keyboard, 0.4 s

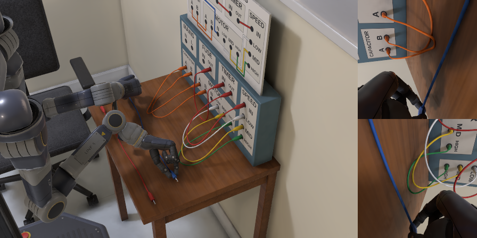R -59 1089 914, 35 64 -68, 89 0 46, 0, tips 15 37 124, 16 59 126, 6 44 66, -9 41 58, -21 40 53. L -228 1089 1308, -28 64 71, -93 0 -37, 0, tips 15 -35 124, 16 -58 126, 6 -44 67, -10 -40 60, -21 -39 54. Base. Camera 1120, -2 69 73, 100 3 0

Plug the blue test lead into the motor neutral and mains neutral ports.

R> a3 r25 w8 q9 thumb 0 -3 2 index 0 3 2 middle 0 0 -2 ring -1 2 0 little 0 1 -1 L> d2 r24 s8 e9 x1 thumb 0 6 2 index -1 -7 3 middle 0 -1 -2 ring -1 -2 -1 little 0 -1 -1
